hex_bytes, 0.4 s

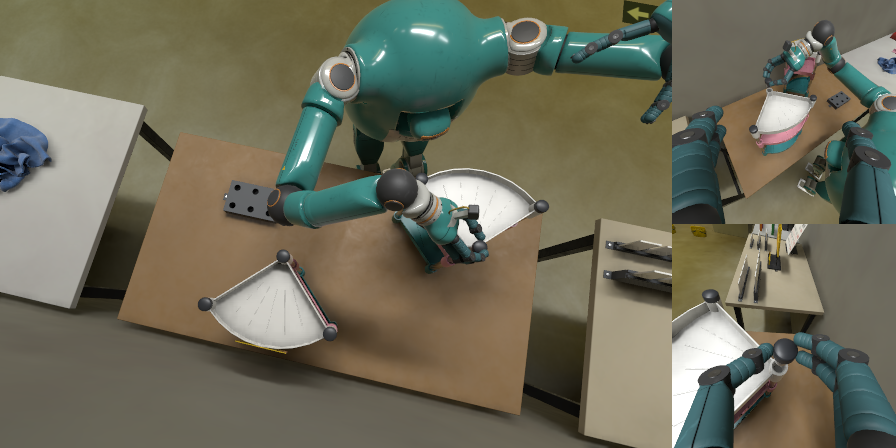R 280 762 127, 77 56 -32, -23 -22 -95, 22, tips 0 -20 146, 12 19 146, -12 20 147. L 459 570 362, -60 58 -55, -67 0 74, 126, tips 0 75 145, 12 -74 147, -12 -74 147. Base. Camera 1208, -1 98 22, 100 1 0

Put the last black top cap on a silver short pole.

7057C28977EE8267F2D87800800800800800800800800800800800800800800800000800800800800800800800800800800800800
